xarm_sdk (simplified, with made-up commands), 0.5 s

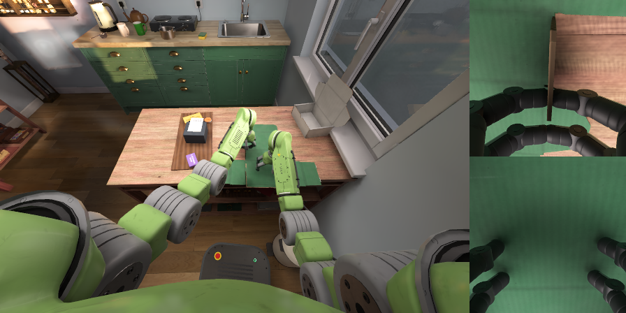R 552 -132 800, 14 0 -99, -6 100 -1, 88, tips 18 -49 147, 18 55 146, -18 49 147, -18 -48 147. L 674 -3 816, 21 -4 -98, -7 100 -6, 0, tips 18 8 130, 18 -6 130, -18 -6 129, -18 5 129. Base. Camera 105 7 1519, 57 5 -82, 9 -100 0
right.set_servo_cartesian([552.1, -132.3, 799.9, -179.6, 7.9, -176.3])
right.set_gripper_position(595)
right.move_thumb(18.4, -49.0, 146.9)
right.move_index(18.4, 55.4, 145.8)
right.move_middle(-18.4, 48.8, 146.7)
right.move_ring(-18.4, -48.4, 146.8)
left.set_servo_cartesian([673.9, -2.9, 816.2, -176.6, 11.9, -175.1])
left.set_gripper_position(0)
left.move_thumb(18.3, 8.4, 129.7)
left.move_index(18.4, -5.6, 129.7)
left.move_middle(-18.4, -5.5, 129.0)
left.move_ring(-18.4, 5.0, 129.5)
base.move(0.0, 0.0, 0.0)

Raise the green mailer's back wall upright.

right.set_servo_cartesian([550.5, -133.6, 805.5, -178.6, 8.2, -175.7])
right.set_gripper_position(567)
right.move_thumb(18.4, -49.9, 147.0)
right.move_index(18.4, 50.3, 146.5)
right.move_middle(-18.4, 49.8, 146.7)
right.move_ring(-18.4, -50.4, 146.8)
left.set_servo_cartesian([675.0, -2.8, 816.0, -176.6, 12.0, -175.1])
left.move_thumb(18.4, -0.5, 123.6)
left.move_index(18.4, 9.5, 120.6)
left.move_middle(-18.4, 8.3, 120.0)
left.move_ring(-18.4, -9.8, 120.2)
base.move(0.2, 0.0, 0.0)
